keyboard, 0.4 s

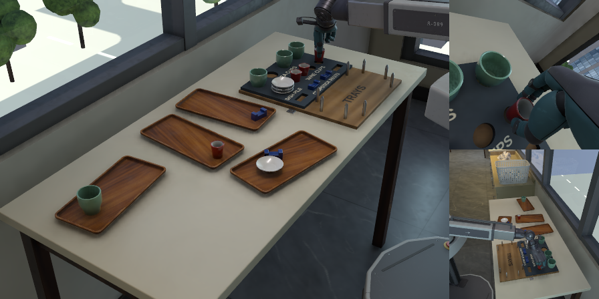R 316 872 1912, 2 100 -1, 12 1 99, 28, tips 14 26 121, 24 68 122, 7 70 123, -8 29 64, -17 31 56. Base. Camera 1755, -1 56 83, 100 2 0

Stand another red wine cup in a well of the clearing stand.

> d1 f8 x15 thumb 2 1 0
